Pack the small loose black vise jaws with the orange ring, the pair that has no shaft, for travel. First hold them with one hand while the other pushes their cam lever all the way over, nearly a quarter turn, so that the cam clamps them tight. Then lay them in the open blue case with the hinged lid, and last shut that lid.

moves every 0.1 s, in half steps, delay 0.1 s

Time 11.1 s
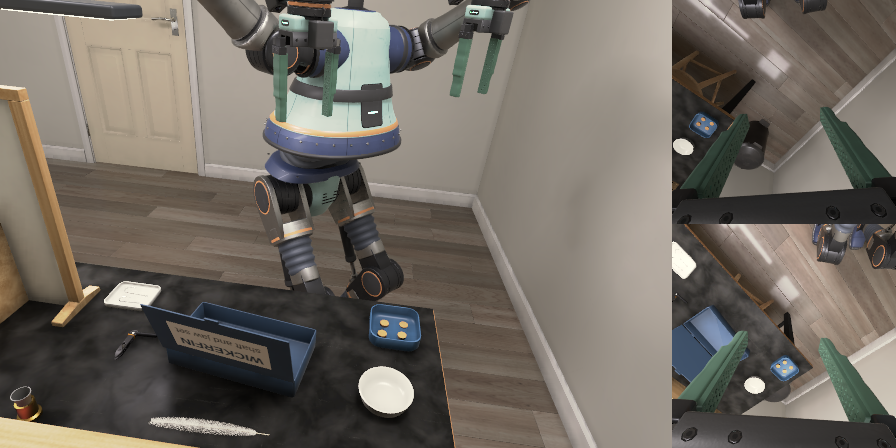C530 R494548415500600500578500563080e430485448 L570540452500600500577500564080e602491515

hold
E500510
E500532
E500556
E500566
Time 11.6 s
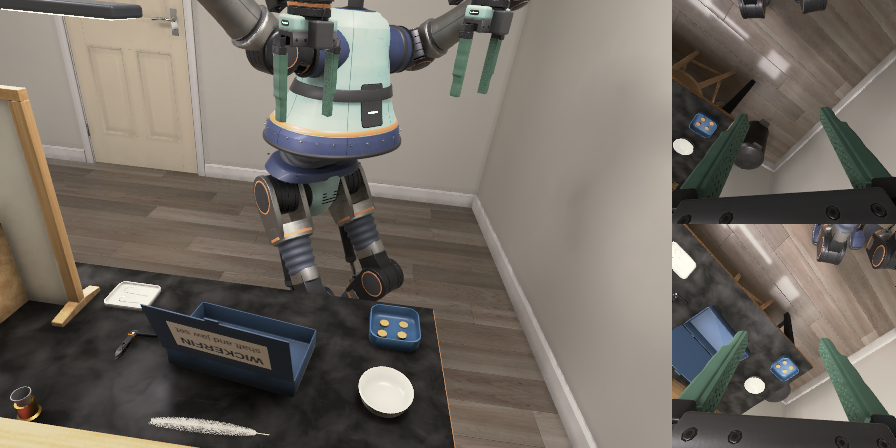C530 R494548415500600500578500563080e430485448 L570540452500600500577500564080e602491515

E500554
hold
hold
hold
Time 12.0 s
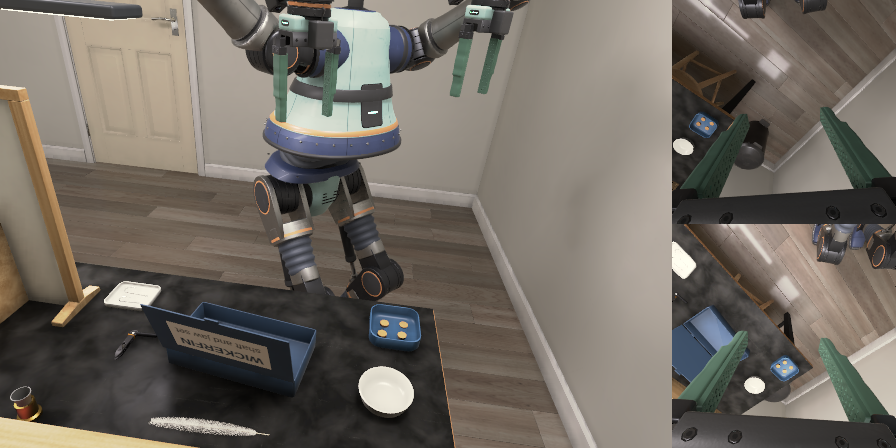C530 R494548415500600500578500563080e430485448 L570540452500600500577500564080e602491515

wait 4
R500502500 L500502500
R500510500e500510500 L500510500e500510500
R500522500e500522500 L500520500e500522500
R500530500e500532500 L500530500e500532500
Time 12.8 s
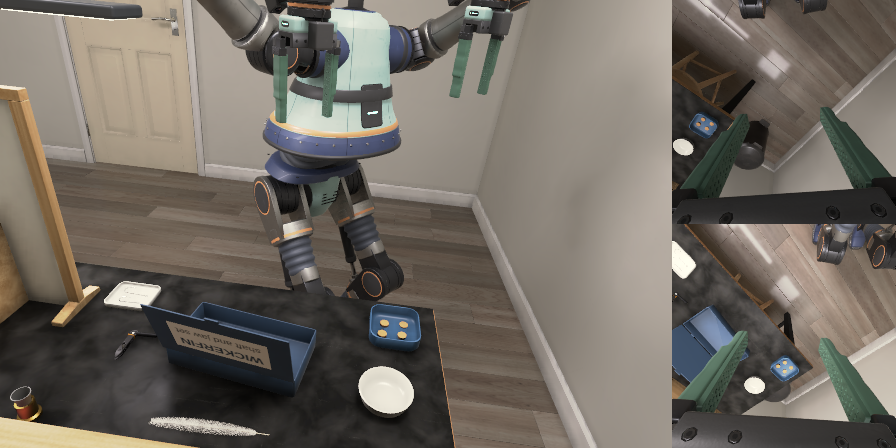C530 R494549415500600500578500563080e430485448 L570541452500600500577500564080e602492515

R500536500e500538500 L500538500e500538500
R500546500e500542500 L500546500e502544500
R500552500e500544498 L500552500e504544499
R500548500e500542498 L500548500e502542500
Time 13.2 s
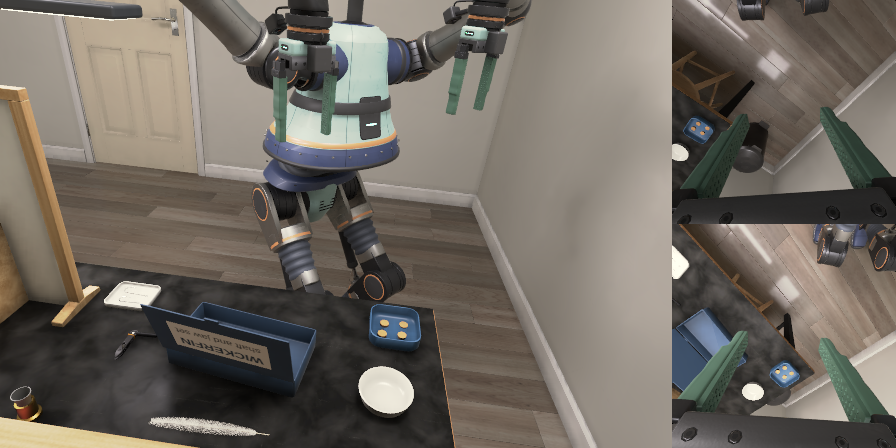C530 R494557415500600500578500563080e430494448 L570549452500600500577500564080e602501515

R500542500e500540500 L502540500e500540500
R500540500e500542500 L500538500e500540500
R500540500e500542500 L500540500e500540500
R500542500e500542500 L500542500e500542500
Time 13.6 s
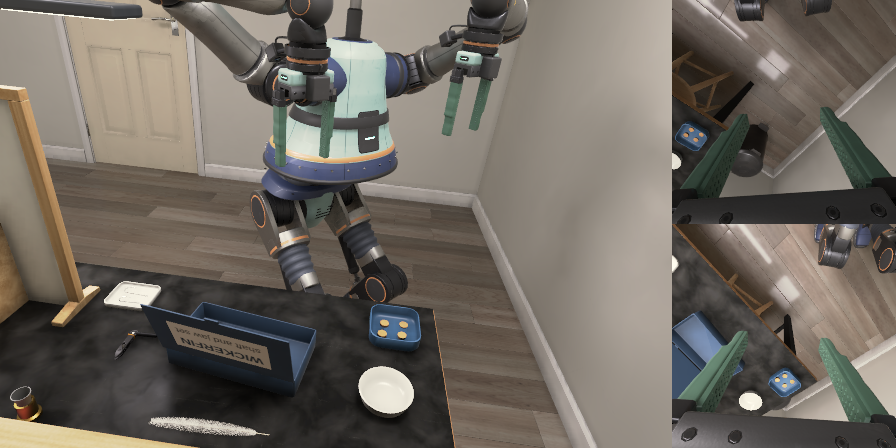C530 R494567415500600500578500563080e430503447 L570559452500600500576500564080e602510515

R500540500e500540502 L500540500e500540500
R500540500e500540500 L500540500e500540500
R500538500e500540500 L500538500e500540500
R500540500e500542500 L500542500e500542500
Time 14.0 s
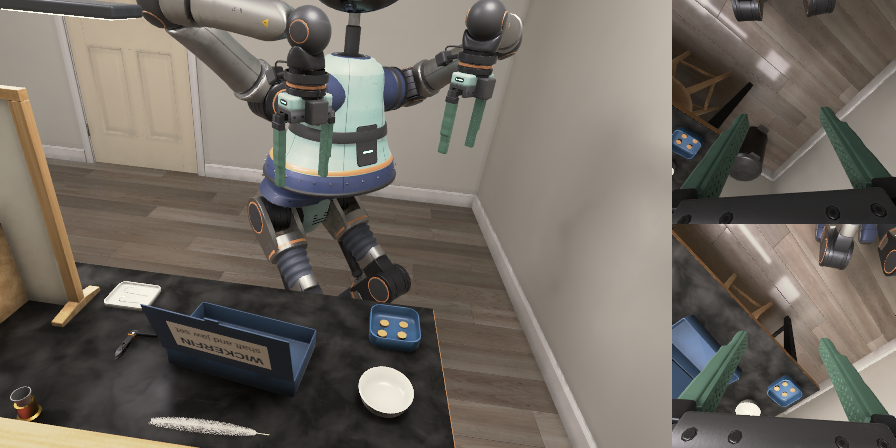C530 R494576415500600500578500563080e430512447 L570568452500600500577500564080e602519515

R500540500e500542500 L500542500e500542500
R500542500e500542500 L500542500e500542500
R500540500e500540500 L500540500e500540500
R500542500e500542500 L500540500e500540500
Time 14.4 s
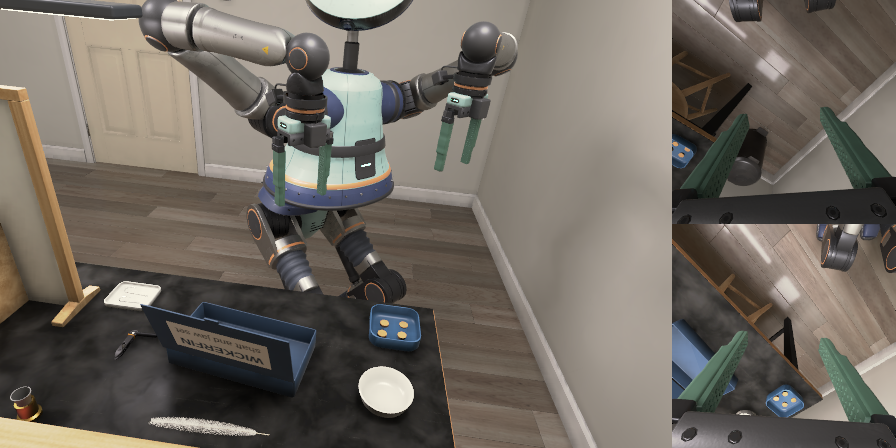C530 R494585415500600500578500563080e430521447 L570578452500600500577500564080e602528515

R500540500e500540500 L500538500e500540500
R500540502e500540500 L500540500e500540500
R500536500e500538502 L500538500e500538500
R500540500e500540500 L500540500e500540500
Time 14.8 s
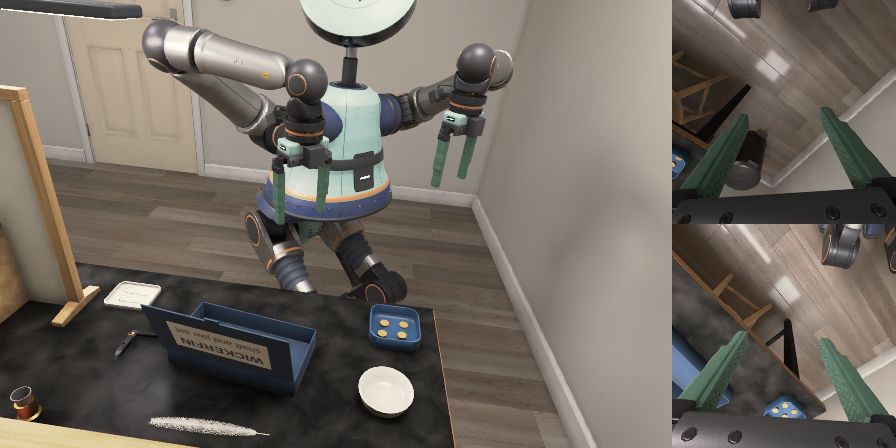C530 R494594415500600500578500563080e430530447 L570587452500600500577500564080e602537515

R500542500e500542500 L500540500e500540500
R500536500e500540502 L500536500e498540500
R500528500e501538504 L500528500e496536501
R500516500e500524502 L500518500e496524501
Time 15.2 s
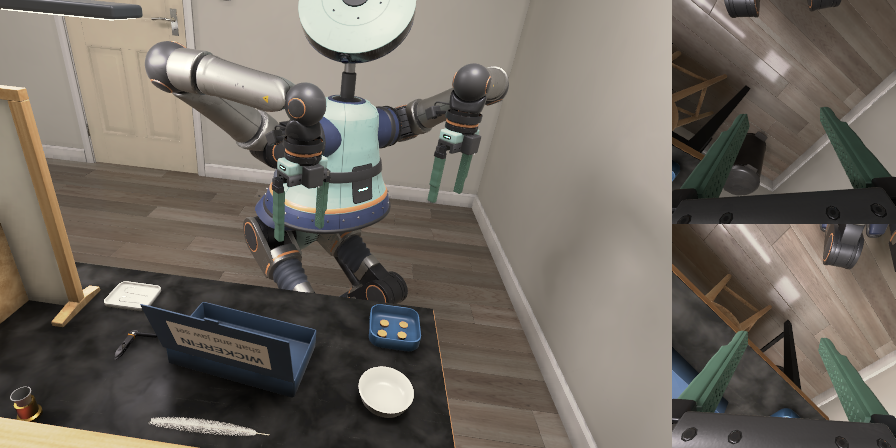C530 R494603415500600500578500563080e430539448 L570595452500600500577500564080e602546515

R500506500
R500502500
hold
hold
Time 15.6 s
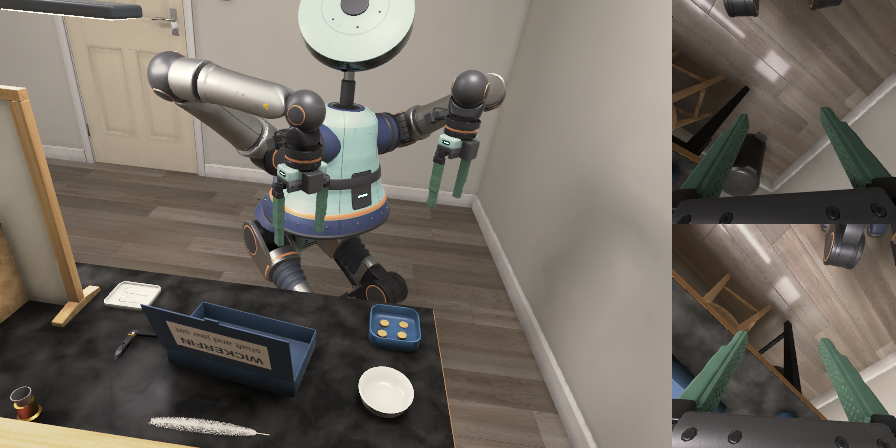C530 R494605416500600500578500563080e430542448 L570597452500600500577500564080e602549515

L500502500
R498500498500500500496
R486498485498506500500
R471496470498512498491
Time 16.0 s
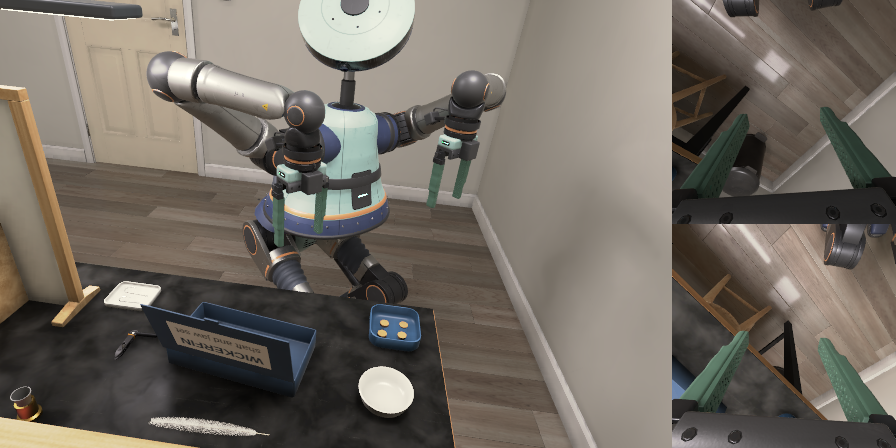C530 R493605415500600500578500563076e430542448 L570597452500600500577500564080e602549515

R450494450496520499500
R432492435494528499493
R426492428493530497500
R426492427493530497492
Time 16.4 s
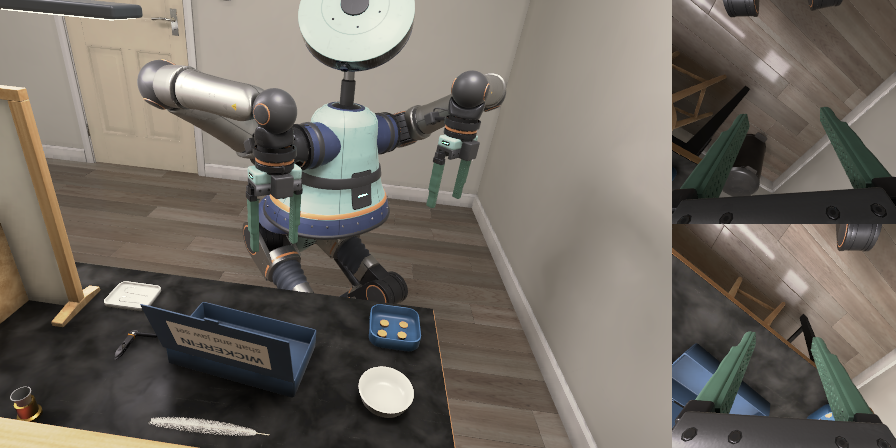C530 R481604403501600497588500548062e425546449 L570597452500600500577500564080e602549515

R426492427492530500500e489510505
R426490427492530500493e495504503
R424490425492530500500e499504496
R426492427494530499493
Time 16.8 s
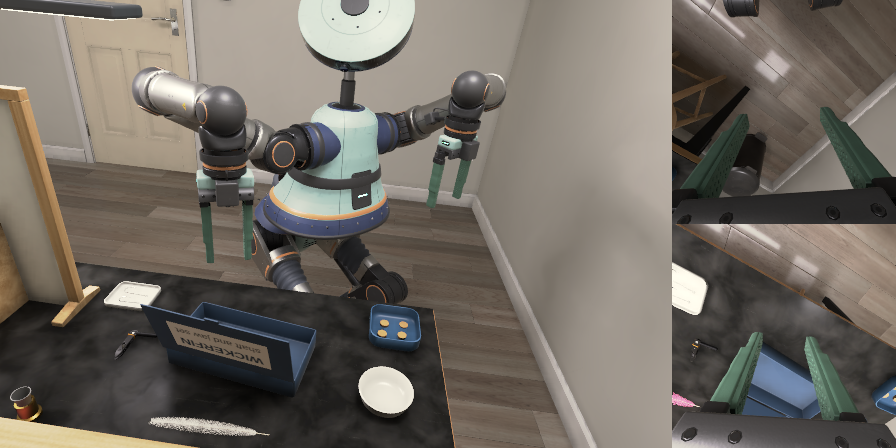C530 R464602387502600491596501527048e421550450 L570597452500600500577500564080e602549515

R426490428494530499500
R426490427492530500492
R428490426492530500500
R428490426492530500497
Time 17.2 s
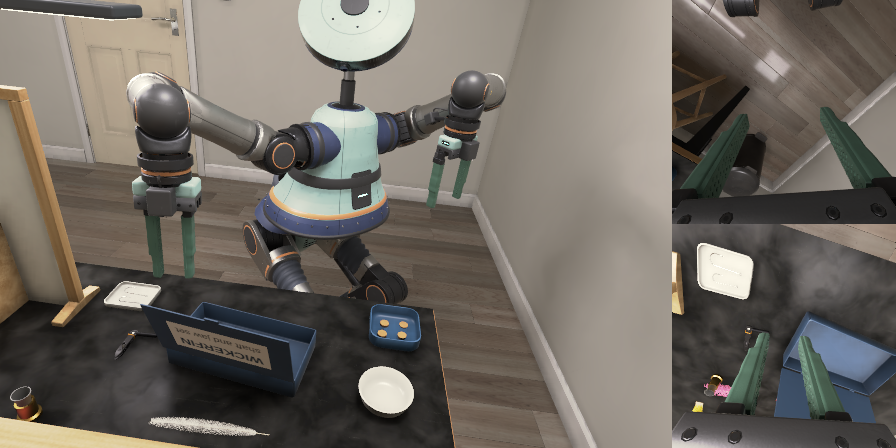C530 R448600371500599487600501504033e422552446 L570597452500600500577500564080e602549515

R444492443494522499500
R463496461494514499500
R483498479496508501500
hold
